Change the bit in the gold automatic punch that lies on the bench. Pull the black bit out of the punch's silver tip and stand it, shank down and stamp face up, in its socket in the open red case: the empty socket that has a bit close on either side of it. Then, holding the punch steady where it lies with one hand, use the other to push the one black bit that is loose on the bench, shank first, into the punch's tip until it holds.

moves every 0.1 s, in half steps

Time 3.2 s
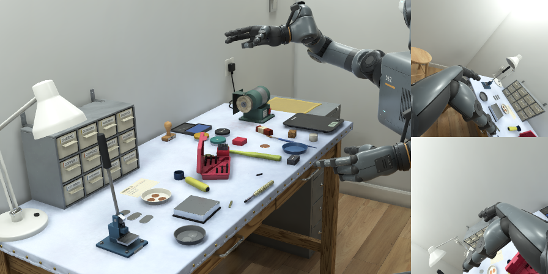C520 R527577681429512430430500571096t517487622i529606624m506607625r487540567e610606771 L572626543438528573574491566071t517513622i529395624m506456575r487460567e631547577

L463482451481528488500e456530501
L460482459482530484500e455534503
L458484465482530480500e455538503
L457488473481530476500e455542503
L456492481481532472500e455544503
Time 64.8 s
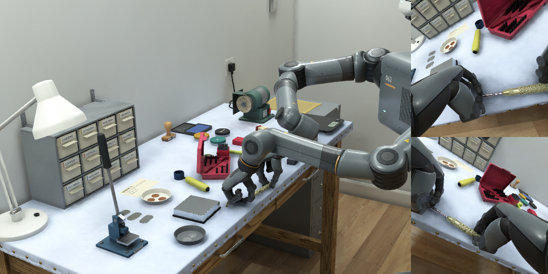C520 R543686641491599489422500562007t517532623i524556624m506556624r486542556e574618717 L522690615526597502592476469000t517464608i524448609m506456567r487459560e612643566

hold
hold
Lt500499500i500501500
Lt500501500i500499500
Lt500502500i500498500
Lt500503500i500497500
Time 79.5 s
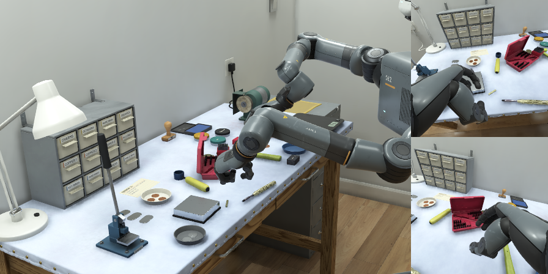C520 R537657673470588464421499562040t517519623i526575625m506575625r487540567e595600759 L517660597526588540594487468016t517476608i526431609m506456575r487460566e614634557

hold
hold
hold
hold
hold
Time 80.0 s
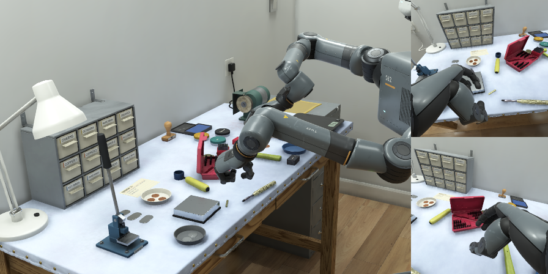C520 R537657673470588464421499562040t517519623i526575625m506575625r487540567e595600759 L517660597526588540594487468016t517476608i526431609m506456575r487460566e614634557

hold
L500500500
hold
hold
hold
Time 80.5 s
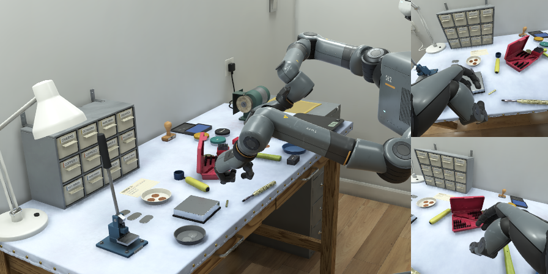C520 R537657674470588464421499562040t517519623i526575625m506575625r487540567e595600759 L517660597526588540594487468016t517476608i526431609m506456575r487460566e614634557

done
